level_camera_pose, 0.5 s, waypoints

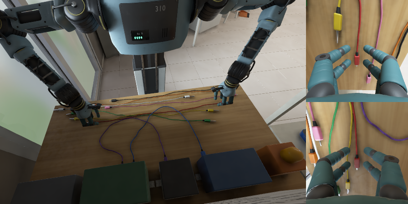R -336 639 357, 10 99 1, 7 0 -100, 27, tips 19 -22 131, 19 22 131, -19 22 131, -19 -23 131. L 356 641 466, 0 100 0, -16 0 99, 27, tips 19 21 131, 19 -22 131, -19 -22 131, -19 22 131. Base. Camera 674, -3 81 59, 100 4 0
R416660339510599501507500400027t500500500i500500500m500500500r500500500 L589660367500600500484500599027t500500500i500500500m500500500r500500500 B500500500

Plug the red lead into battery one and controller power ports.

R416665339499600500507500400010t500510500i500491500m500492500r500507500 L589665366500600500484500599008t500489500i500509500m500509500r500491500
